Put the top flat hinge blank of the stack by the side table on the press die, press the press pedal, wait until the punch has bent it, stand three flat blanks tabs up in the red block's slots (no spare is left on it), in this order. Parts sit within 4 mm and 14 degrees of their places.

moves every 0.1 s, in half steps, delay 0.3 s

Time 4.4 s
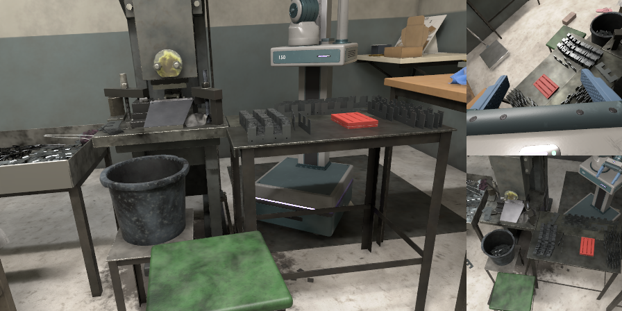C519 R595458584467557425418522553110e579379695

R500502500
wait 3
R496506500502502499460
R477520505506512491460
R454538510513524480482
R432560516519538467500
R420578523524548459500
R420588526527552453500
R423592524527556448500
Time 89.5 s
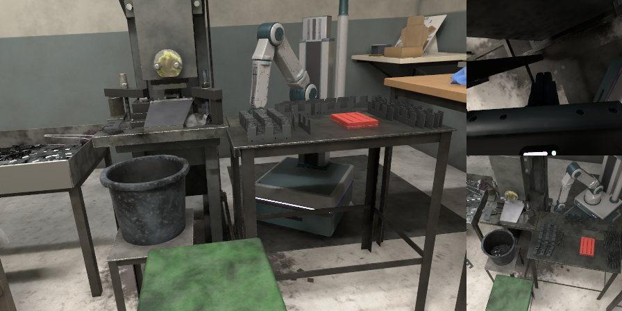C519 R504638615471594483517522596000e539499640

R500460500e503454503
R500460500e506452503
R500460500e506454503
R500462500e504456501
R500468500e497460500
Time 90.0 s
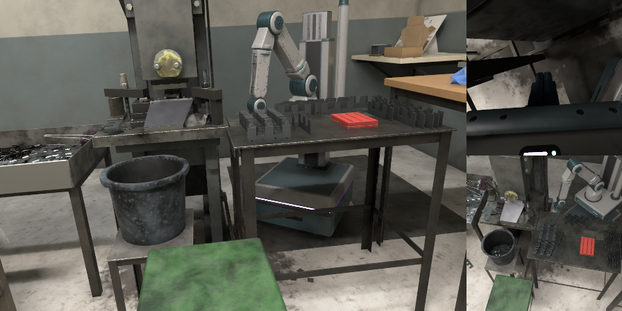C519 R504627615471594483517522596000e539487640

R500478500e493468499
R500488500e496478499
R500496500
hold
hold
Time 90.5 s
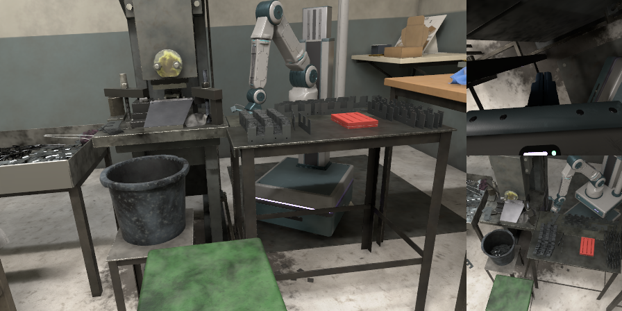C519 R504618615471594483517522596000e538478639

hold
hold
hold
hold
R503474500500498500500
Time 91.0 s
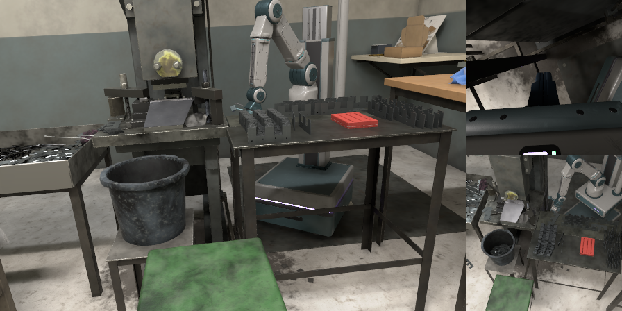C519 R504617615471594483517522596000e538477639

R504442499501494501500
R507412499500492503500
R507398499500492503500
R508388500501490501500
R508386497503490503500
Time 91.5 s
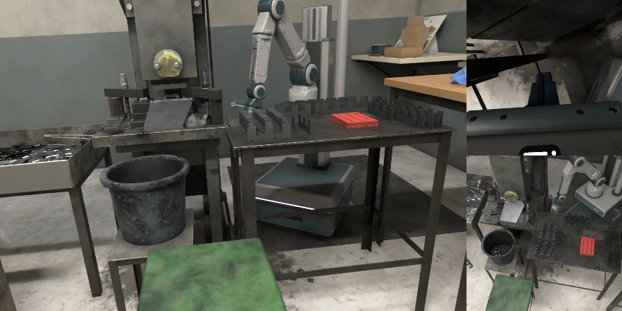C519 R505611615471594483515522596000e543472641

R508386497501490504500
R510388496500490503500
R513390493501488501500
R520392486503486503500
R531396478501484504500
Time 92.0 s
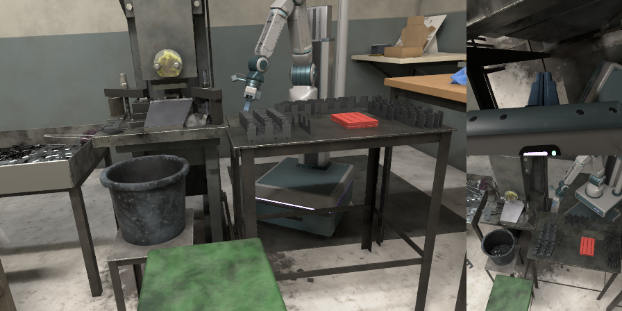C519 R507581614470593481506522597000e569457657

R541402468500482506500
R555412456501478504500
R564420448500478503500e503502554
R568424444500476503500
R570426445499478501500
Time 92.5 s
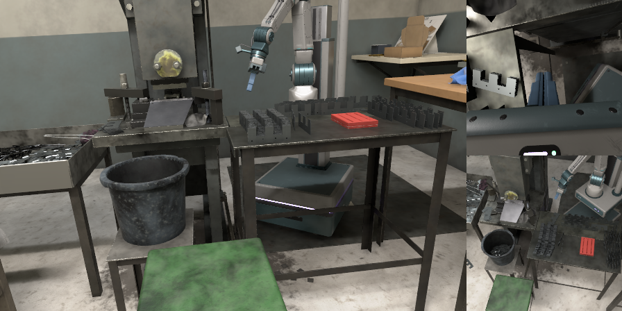C519 R513555611470593478494521597000e578453682

R574430444497486497500
R577436444493500490513
R581446445486530474500
R585454447479560462500
R587460448476576453500
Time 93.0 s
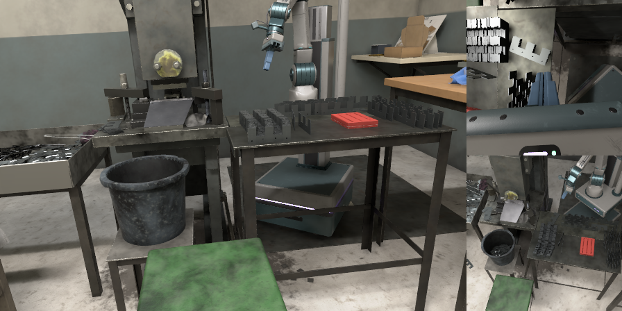C519 R532531596473592471474522594000e579453691

R584466451475584449500
R579468455480586446500
R574470458486588446500
R569472462492588443500
R565474466496586442500
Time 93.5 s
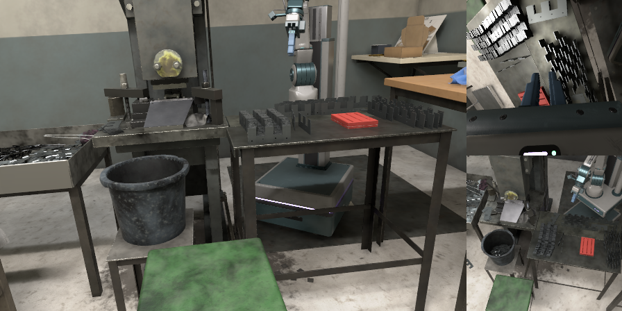C519 R554518582487593465533538586013e581453688

R560476469502586442500
R557478469506586443500
R550478473512588446500
R541480479517588446500
R535482482521588448500
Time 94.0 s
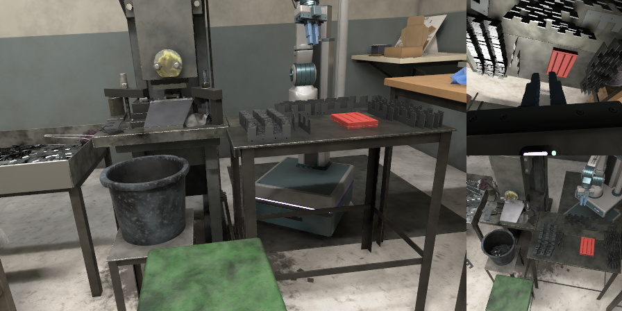C519 R571511573503593463592512536013e582453681

R531484483526586449500
R526486486531586452500
R518488487534586455500
R509488492538588459500
R501490493543586463500
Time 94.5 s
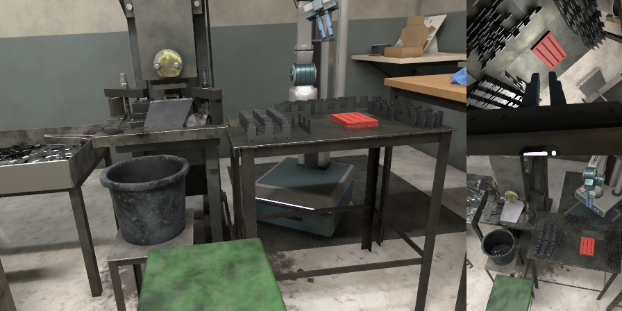C519 R584504566521593468579465449013e582453672

R494492494545584466500
R494494494545580469500
R496494496537564475500
R497496497524544482500
R499498499511522492500
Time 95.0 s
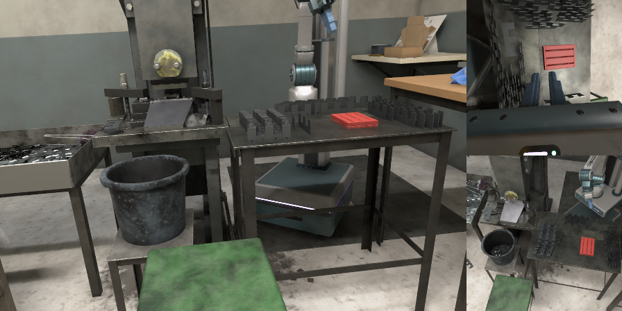C519 R586501563534592481504479402013e582455661

R500502500504508499500
hold
hold
hold
hold
